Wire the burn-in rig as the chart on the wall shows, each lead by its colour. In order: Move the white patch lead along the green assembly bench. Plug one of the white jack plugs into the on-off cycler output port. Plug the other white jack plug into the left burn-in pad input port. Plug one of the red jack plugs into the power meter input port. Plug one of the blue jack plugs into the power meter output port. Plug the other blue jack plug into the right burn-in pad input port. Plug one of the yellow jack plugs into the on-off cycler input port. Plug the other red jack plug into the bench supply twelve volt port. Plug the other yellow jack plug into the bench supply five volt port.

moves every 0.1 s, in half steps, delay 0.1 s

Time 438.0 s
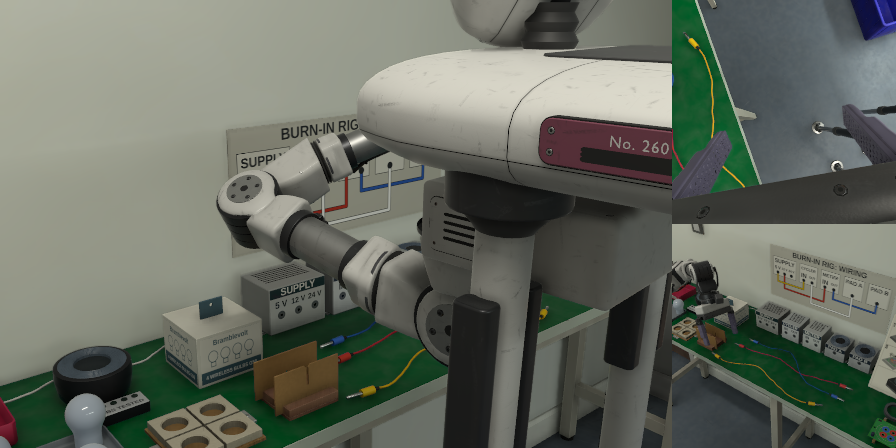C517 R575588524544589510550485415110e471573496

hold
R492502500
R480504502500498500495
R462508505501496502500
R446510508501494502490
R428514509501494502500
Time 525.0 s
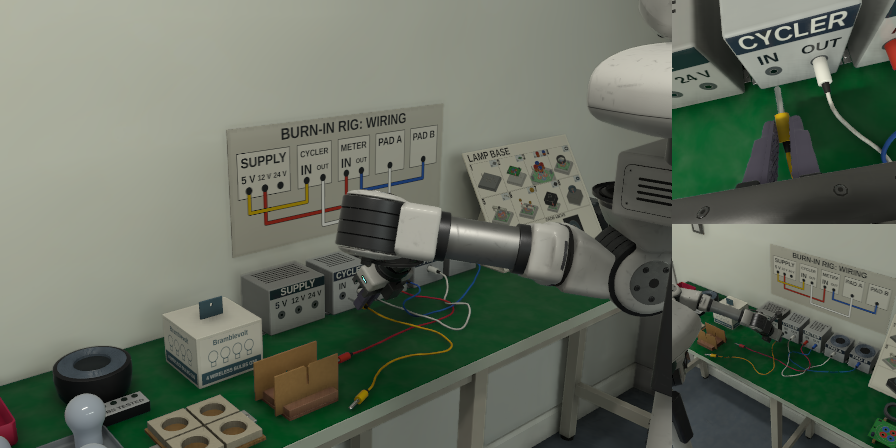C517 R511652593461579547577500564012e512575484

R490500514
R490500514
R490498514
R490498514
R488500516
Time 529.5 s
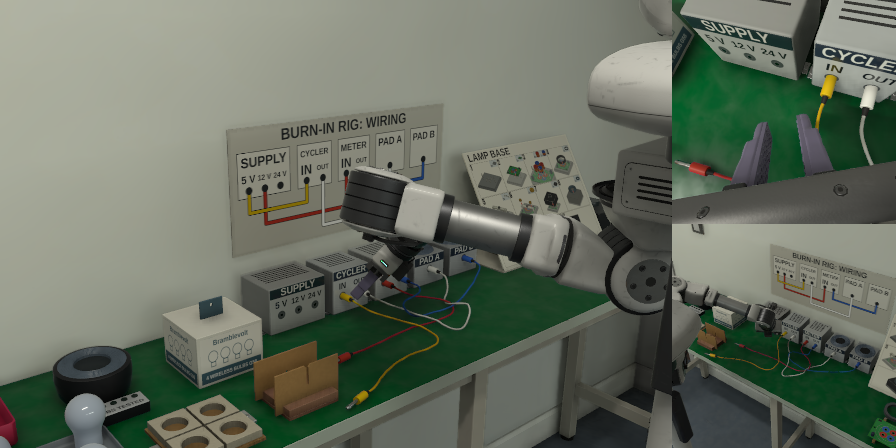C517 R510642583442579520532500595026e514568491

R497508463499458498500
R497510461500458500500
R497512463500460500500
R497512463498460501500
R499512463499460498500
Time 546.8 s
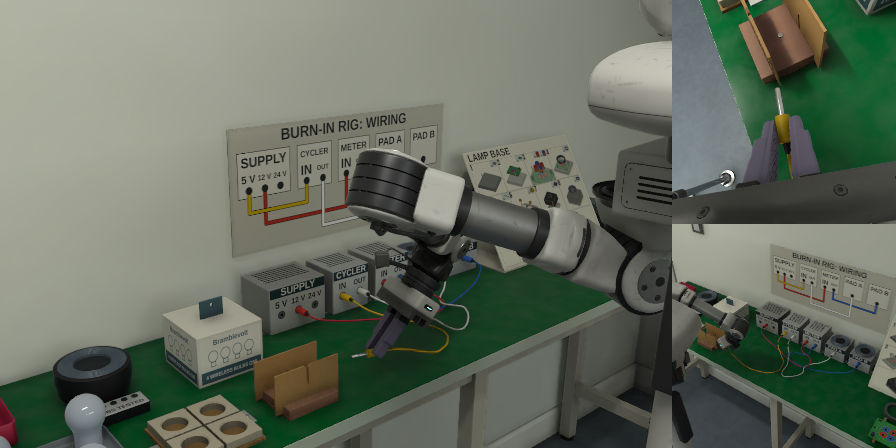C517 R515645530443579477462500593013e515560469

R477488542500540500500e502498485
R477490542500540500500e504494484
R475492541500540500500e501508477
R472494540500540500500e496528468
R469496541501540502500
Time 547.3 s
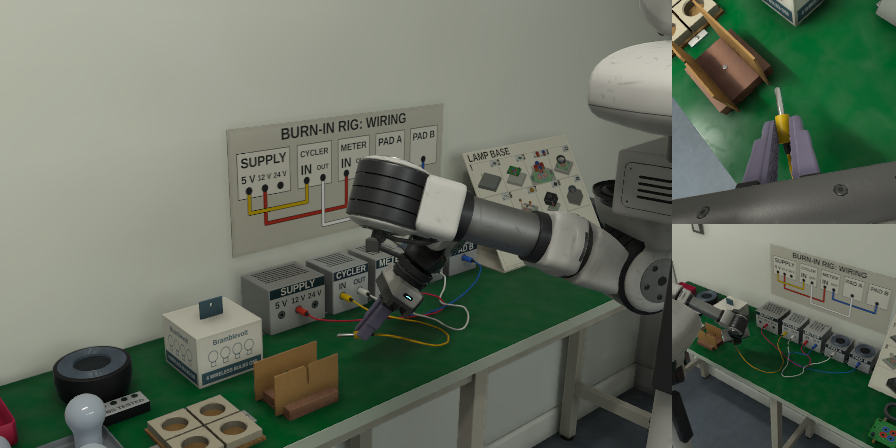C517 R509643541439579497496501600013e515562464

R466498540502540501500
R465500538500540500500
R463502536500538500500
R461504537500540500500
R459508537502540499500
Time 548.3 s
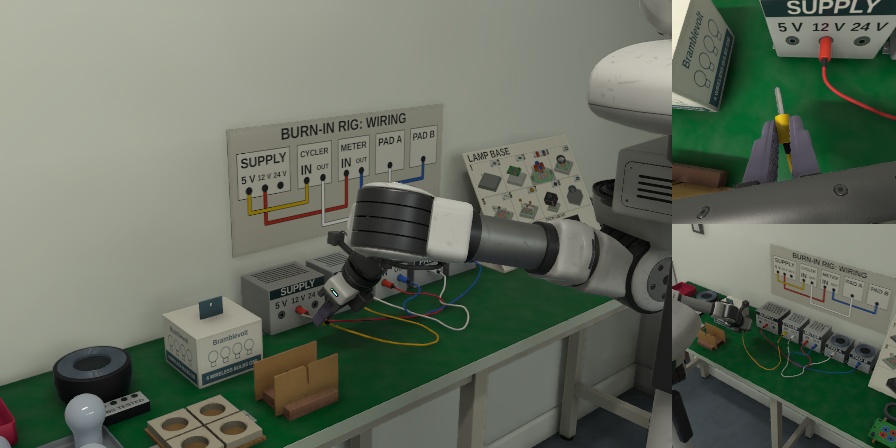C517 R489646560451579537561500579012e516566455

R469522528501530502500
R476522524500524500500
R482518518500518500500
R489514512500512500500
R494508506
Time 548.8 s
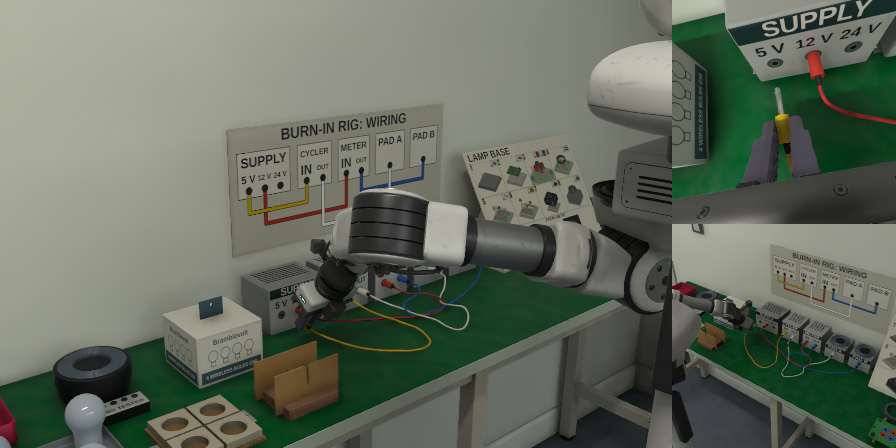C517 R483652566460579547577500564012e515568457

hold
R500500500
hold
hold
R496500507
R490500516
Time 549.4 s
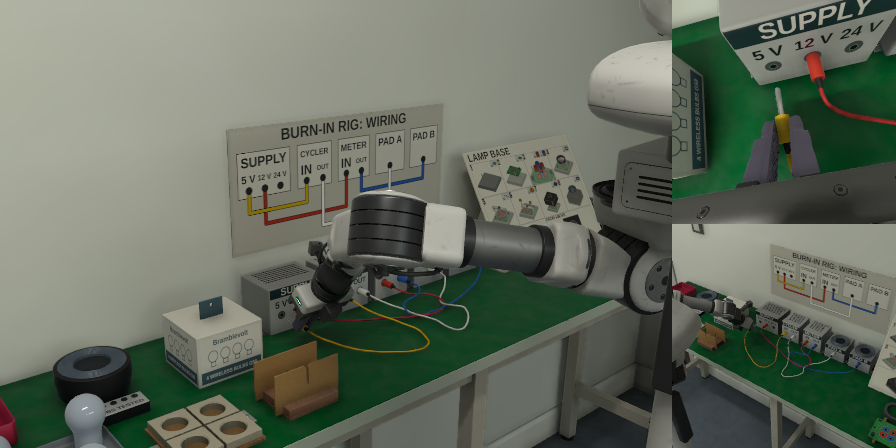C517 R482652566461579548577500563012e515568457

R487500521500498500500
R486500517
R488500514
R489500512
R491500513
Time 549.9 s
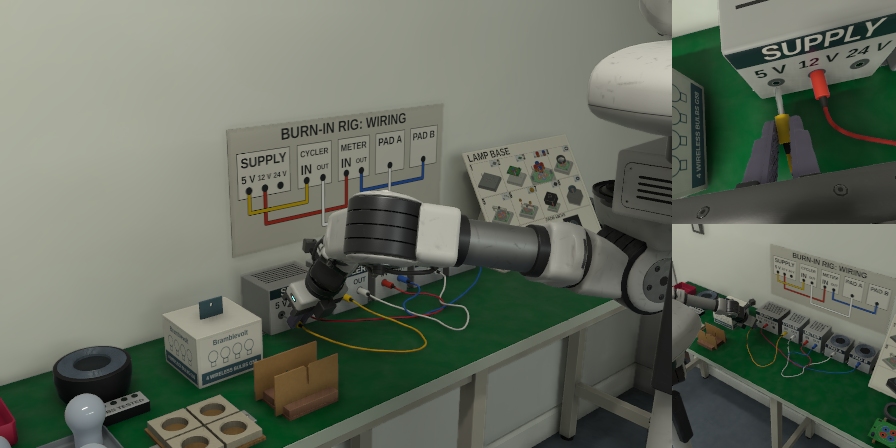C517 R479652571461579548577500564012e514569461

R490500514
R488498514e498496515
R486498517e498498520
R485498519e498500520
R484498522502500501500e497506518
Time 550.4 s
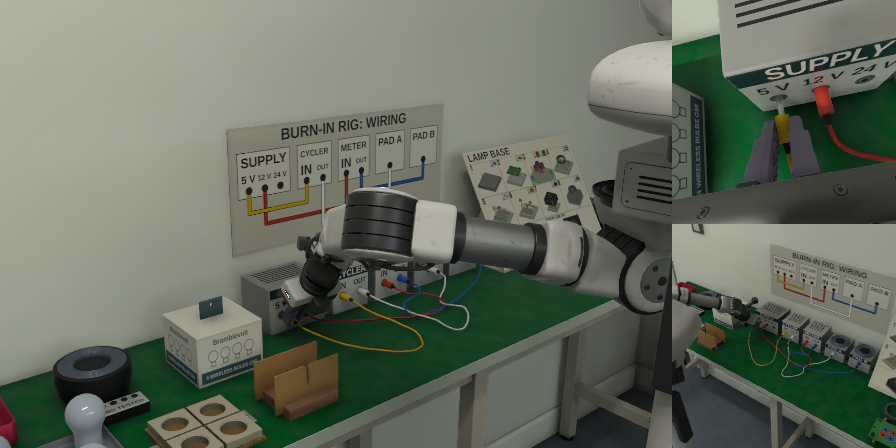C517 R476652574461579547577500564012e513569466

R478500525
R479500527506500505500
R476498530
R473498533506502506500
R473498533
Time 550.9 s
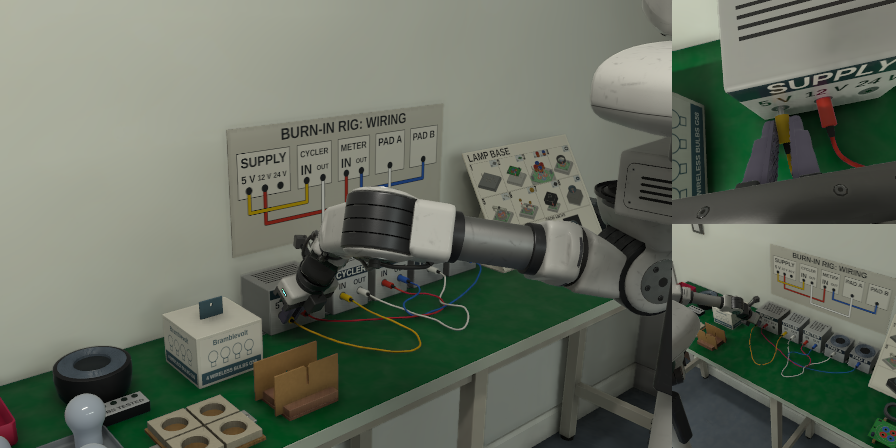C517 R474652576461579547577500564012e513570468

R476498530
hold
hold
R486498517506500505500
R492500509505500503500
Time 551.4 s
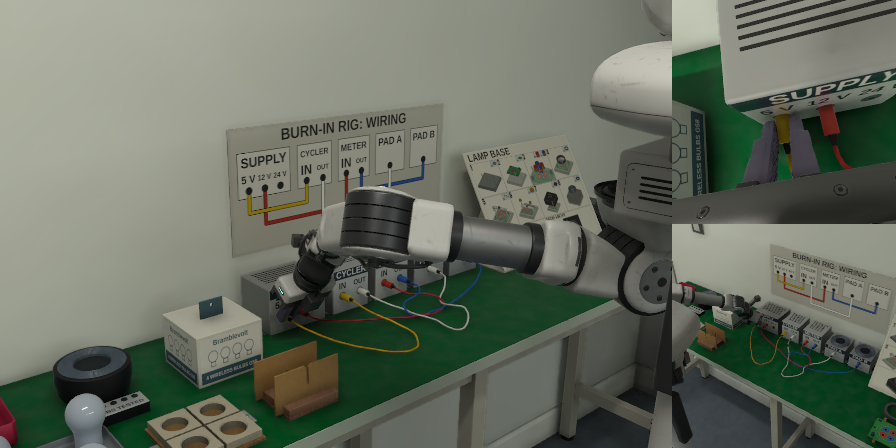C517 R473652577461579547577500564012e513570469

R499500502
R503500497502500501500
hold
hold
R502500499500500500514
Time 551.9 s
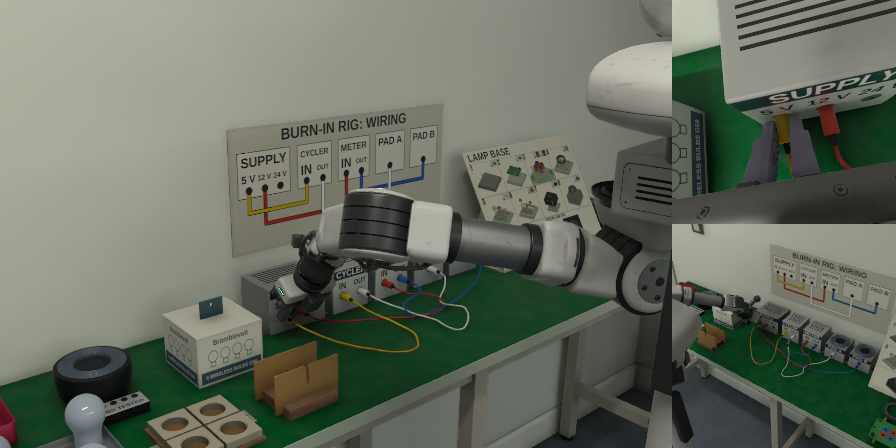C517 R473652577461579547577500564012e513570468

R501500502
hold
hold
hold
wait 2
R505490494
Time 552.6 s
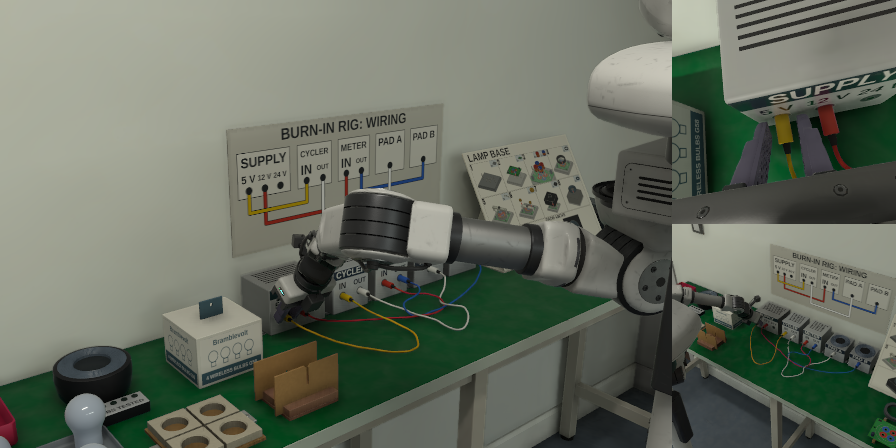C517 R474652577461579547577500564026e513571468

R509480487
R516466478
R522456470500500500506e514458471
R532444461e520452456
R538438453500500500520e520472435
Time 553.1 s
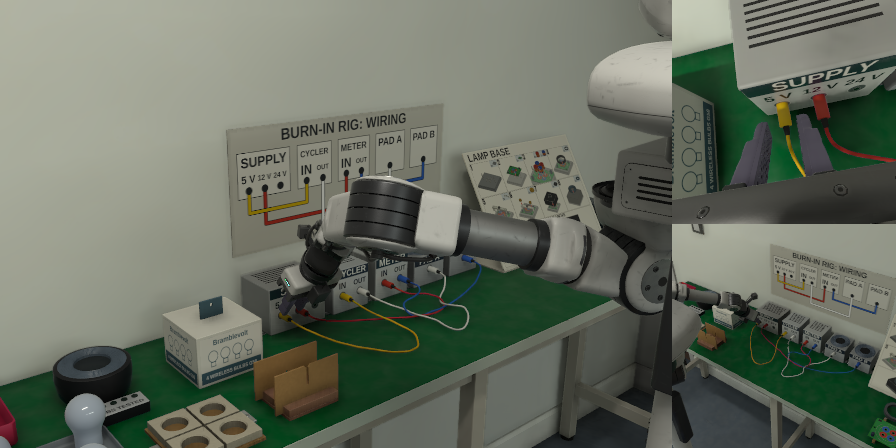C517 R477645573461579547577500564026e515565464

R544440445e522486427
R544442445500500500529e522500422
R541452450e522500435
R533462459500500500508
R524472470
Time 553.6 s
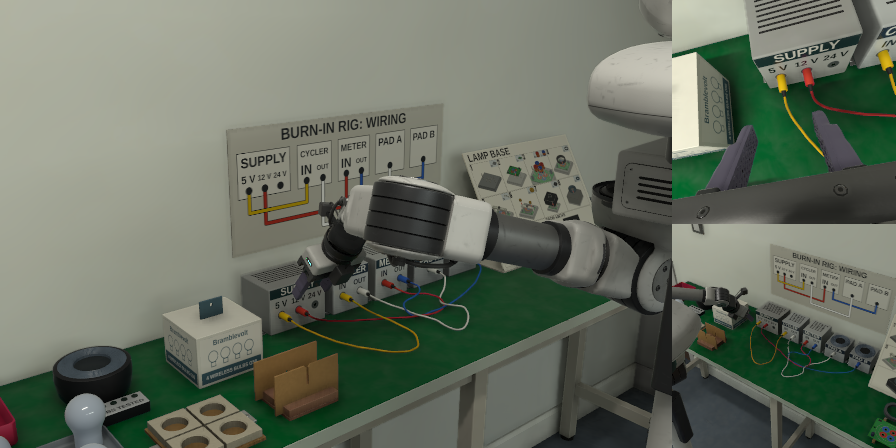C517 R488631560460579548577500564060e520561447

R516482478e511500476
R509490489e504510484
hold
hold
hold
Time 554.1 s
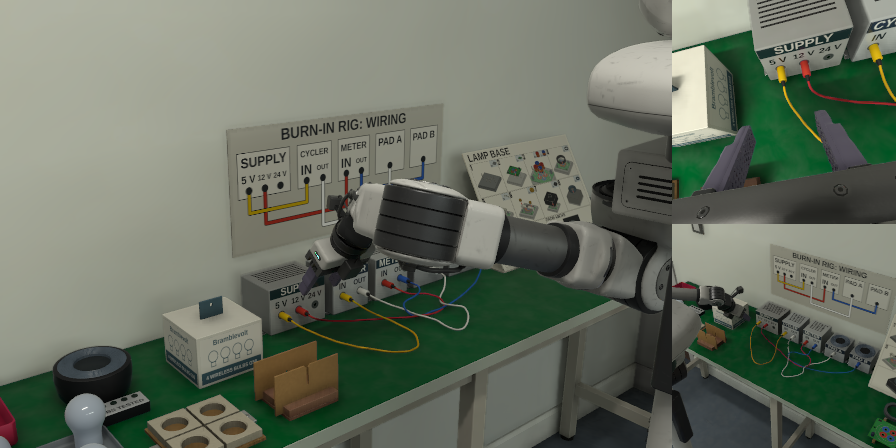C517 R491627556460579547577500564060e523561441

hold
hold
hold
hold
hold
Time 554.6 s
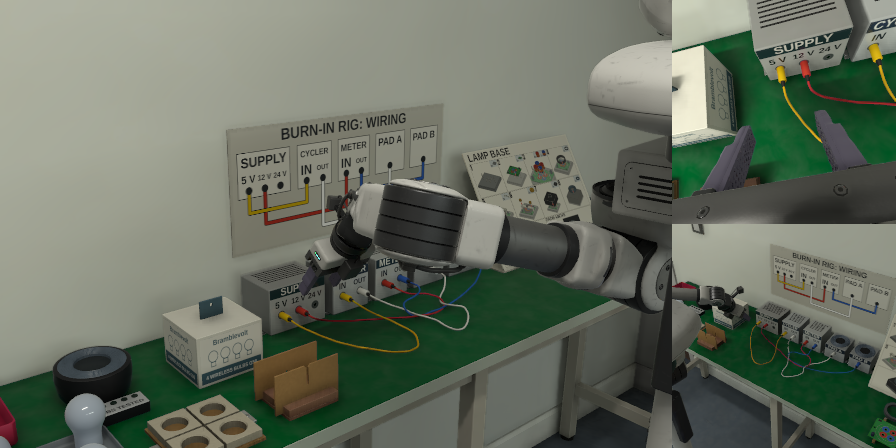C517 R491627556461579547577500564060e523561441

hold
hold
hold
hold
hold
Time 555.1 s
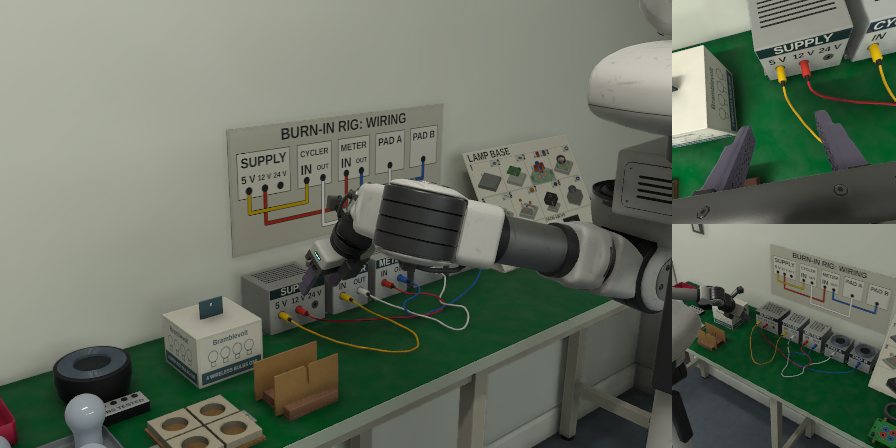C517 R491627556461579547577500564060e523561441

done
